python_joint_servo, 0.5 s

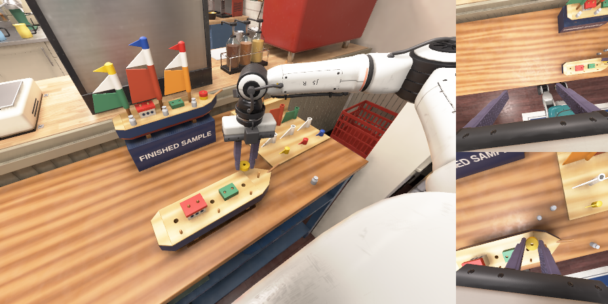R joints 101 59 -107 108 -88 80 -109, 440 -293 121, 1 0 -100, -40 -91 -1, 33. L joints 151 30 -123 64 134 -115 28, 433 270 517, 0 0 -100, 0 -100 0, 128. Torso joints 364. Base. Head -32 44. Camera 139 -44 547, 61 -38 -69, -53 -85 0
right.servo_j([1.762, 1.038, -1.871, 1.884, -1.527, 1.404, -1.895])
right.gripper.move(0.033)
left.servo_j([2.635, 0.532, -2.145, 1.118, 2.345, -2.012, 0.497])
left.gripper.move(0.128)
torso.move(0.364)
base.move(0.000, 0.000, 0.000)
head.move(-0.563, 0.768)

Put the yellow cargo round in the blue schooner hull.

right.servo_j([1.772, 1.193, -1.876, 1.981, -1.547, 1.431, -1.841])
right.gripper.move(0.023)
left.servo_j([2.636, 0.532, -2.145, 1.119, 2.344, -2.012, 0.498])
head.move(-0.560, 0.766)
